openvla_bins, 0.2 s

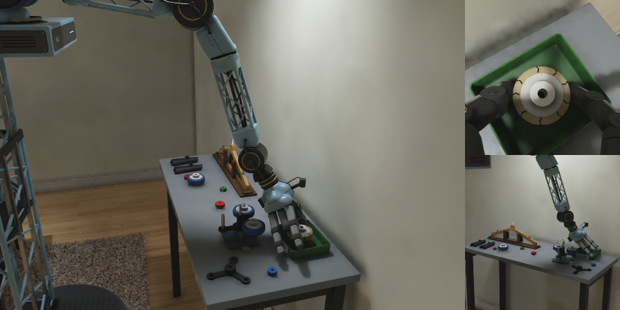R 213 238 1266, 54 83 12, -32 34 -89, 65, tips 0 -47 176, 30 126 156, 0 42 178, -30 126 156. Camera 743, 1 -93 -38

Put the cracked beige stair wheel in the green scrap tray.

128 137 132 128 128 128 83 128 128 128 128 128 128 128 128 128 128 128 128
